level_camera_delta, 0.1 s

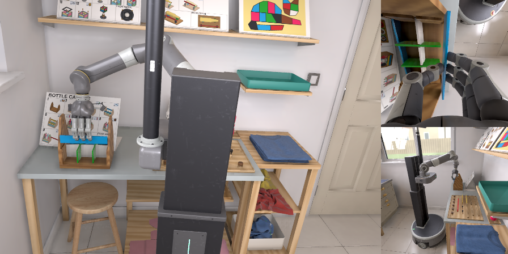R -456 639 1333, 2 99 -11, 12 -12 -99, 0, tips 0 -12 175, 30 11 178, 0 11 178, -30 11 177. Base. Camera 814, 3 38 92, 100 -9 0

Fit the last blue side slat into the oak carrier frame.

R500515500500500500501t500528485i500484493m500483492r500485494 B500500500
